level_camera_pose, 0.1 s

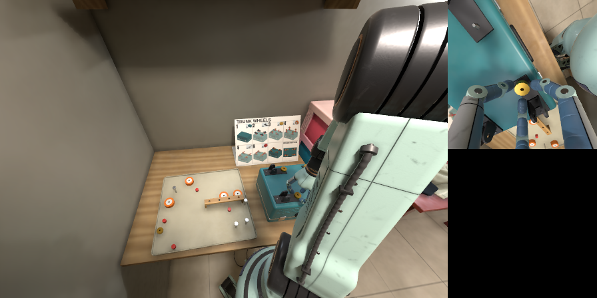R 312 563 320, 0 100 -1, -83 -1 -55, 34, tips 0 -25 146, 22 12 146, -21 12 146. Base. Camera 757, 0 69 72, 100 0 0
R578641330500600499417499445034t500500500i500500500m500500500 B500500500

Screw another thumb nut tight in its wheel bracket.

R578642330500600499416499446025t500504500i496498500m504498500
